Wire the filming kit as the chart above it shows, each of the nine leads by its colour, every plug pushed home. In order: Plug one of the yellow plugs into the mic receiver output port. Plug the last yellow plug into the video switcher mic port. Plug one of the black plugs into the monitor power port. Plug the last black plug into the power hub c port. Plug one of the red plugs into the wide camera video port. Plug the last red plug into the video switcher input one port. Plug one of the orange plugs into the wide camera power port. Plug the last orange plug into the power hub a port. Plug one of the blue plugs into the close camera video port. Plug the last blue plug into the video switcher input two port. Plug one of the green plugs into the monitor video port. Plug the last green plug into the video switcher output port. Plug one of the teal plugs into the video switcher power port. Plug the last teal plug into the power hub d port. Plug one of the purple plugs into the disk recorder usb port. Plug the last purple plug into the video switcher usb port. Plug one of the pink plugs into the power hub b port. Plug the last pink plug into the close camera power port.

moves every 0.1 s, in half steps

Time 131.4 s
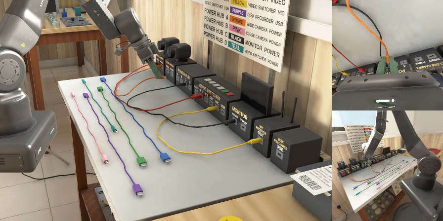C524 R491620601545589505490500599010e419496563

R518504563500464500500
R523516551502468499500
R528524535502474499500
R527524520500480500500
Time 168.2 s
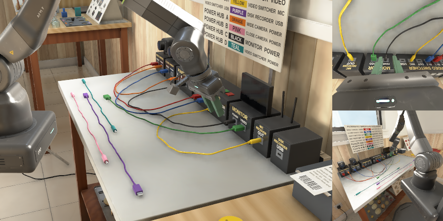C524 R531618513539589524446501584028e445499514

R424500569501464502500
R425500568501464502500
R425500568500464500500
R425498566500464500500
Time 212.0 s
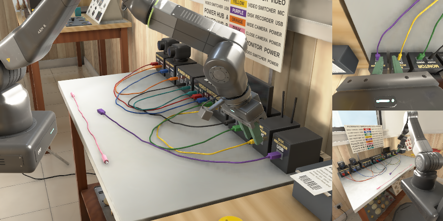C524 R549618471540589523451500587025e458515492

R413500575500464500500
R413500575500464500500
R412500573501462502500
R410500574501462502500
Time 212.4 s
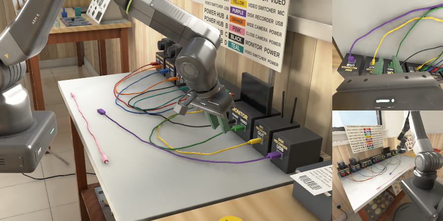C524 R530618487532589532429500570025e449505497

R410500574501464502500
R412498573500464500500
R412500573500462500500
R412500573501462502500
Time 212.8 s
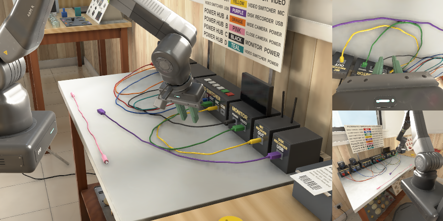C524 R511618502522589540412501548025e441497503

R412500573501464502500
R411500571501464502500
R411498571500462500500
R411498571500462500500
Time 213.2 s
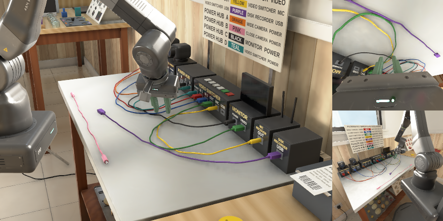C524 R492618518510589544402501521025e433492510

R411500571501464502500
R411500571501464502500
R410500569500464500500
R410498569500464500500
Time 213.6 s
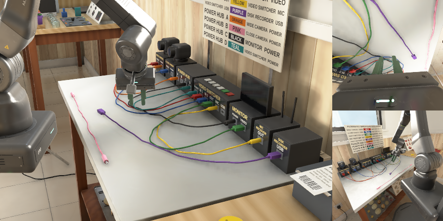C524 R472618534498589545400500494025e425487517

R412498569501464502500
R412500569501464502500
R414500568500464500500
R417500566500464500500
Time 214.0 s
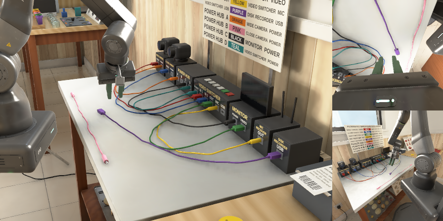C524 R453619549485589542406500467025e417484525

R434502550501462502500
R456506533501462502500
R475510516503464501500
R488510507502466499500
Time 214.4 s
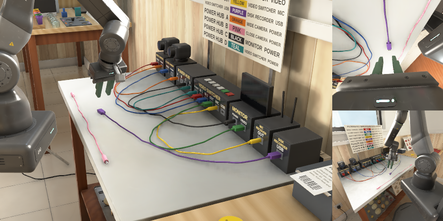C524 R444620555474589537419500442025e416484530

R494508501500474500500
R497506499500484500500
R499502498500492500500
hold
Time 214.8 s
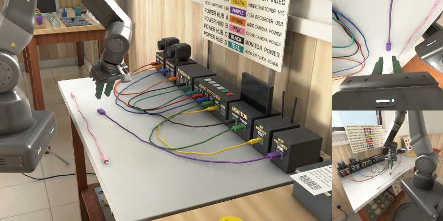C524 R444621555469589534426500433025e419486532

hold
hold
hold
R499500498
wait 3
R496508497500504500500
R496520497500508500500
